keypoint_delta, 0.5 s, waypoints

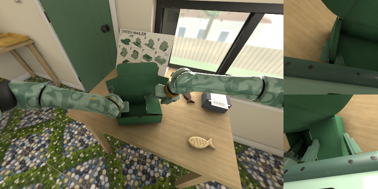R 75 421 367, -36 87 33, 93 36 6, 64. L -121 480 361, -4 82 57, 100 0 8, 9. Base. Head 0 46. Camera 505, 0 72 70, 100 0 0

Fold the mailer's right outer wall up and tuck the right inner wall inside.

R476528490550515534534480533 L500503499492499501510499502 B500500500 E499501
